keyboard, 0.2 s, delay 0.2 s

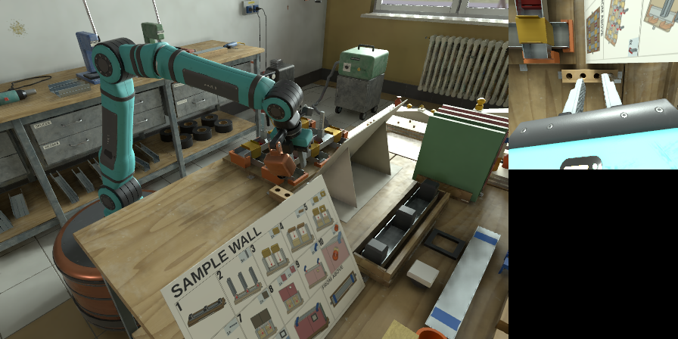R 112 496 820, 22 95 23, 85 -7 -53, 29. Base. Camera 664, -2 53 85, 100 4 0

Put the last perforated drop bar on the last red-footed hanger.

> d7 f14 s9 i1 e2 j1
